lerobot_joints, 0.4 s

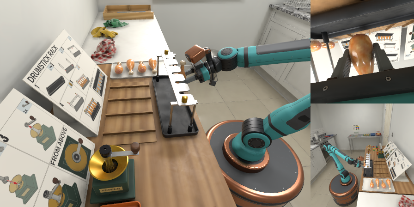R joints 41 -32 141 72 27 -83, 453 -208 943, 89 -19 -41, 21 98 0, 44. Camera 798 410 1394, -25 -71 -65, -95 33 1
{"j1.pos": 40.5, "j2.pos": -32.3, "j3.pos": 140.8, "j4.pos": 72.3, "j5.pos": 27.1, "j6.pos": -82.9, "grip.pos": 40}

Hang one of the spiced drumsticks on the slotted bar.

{"j1.pos": 37.6, "j2.pos": -28.9, "j3.pos": 138.9, "j4.pos": 74.7, "j5.pos": 24.1, "j6.pos": -84.8, "grip.pos": 33}
